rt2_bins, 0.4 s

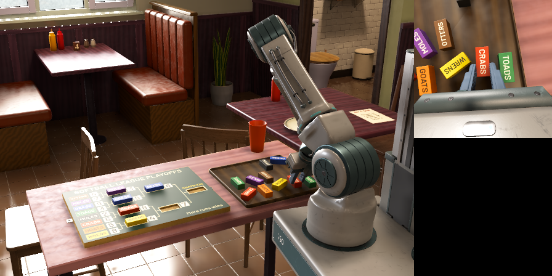R -55 -460 33, 3 -49 -87, -100 -6 0, 24. Base. Camera 594 856 748, -24 -90 -37, -97 26 -1

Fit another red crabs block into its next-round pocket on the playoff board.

0 138 128 156 125 128 136 255 128 128 128
